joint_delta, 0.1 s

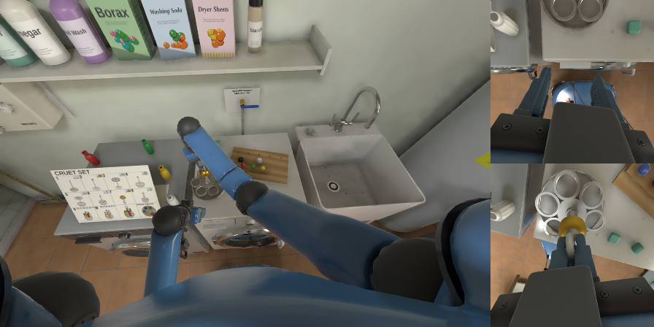R joints -37 45 58 0 -103 7, 561 144 239, 0 0 -100, 49 -87 0, 12. L joints -10 -23 141 0 -92 0, 362 165 218, 42 -8 -90, -18 -98 0, 57. Torso joints 839. Base. Camera 99 -7 904, 56 -5 -83, -8 -100 0

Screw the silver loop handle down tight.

R500495492500513600488 L502503498501498498500 B500500500
